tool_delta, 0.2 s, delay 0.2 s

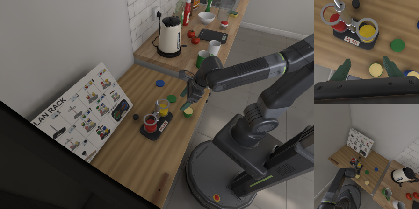R 134 603 499, -37 93 4, 9 0 100, 77. Camera 757, 1 78 62, 100 -2 0

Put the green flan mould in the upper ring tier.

R431526534500494499500
